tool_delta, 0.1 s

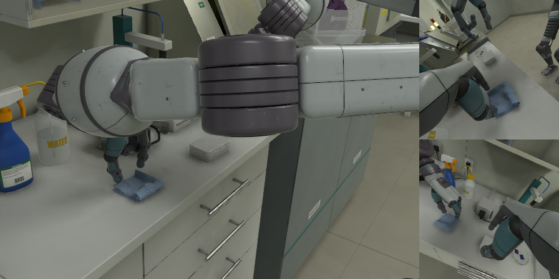R 33 434 1018, -12 98 -18, -84 0 55, 31, tips 21 22 154, 22 93 155, 9 54 93. L -154 548 904, 5 100 6, -58 8 -81, 30, tips 21 -23 153, 21 -94 155, 9 -55 85. Camera 594, 2 46 89, 100 -5 0

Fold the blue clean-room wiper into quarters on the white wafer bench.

R500499500500500500500t500500500i499500500m500500500 L511504486497500485507t500504500i500497500m500500507
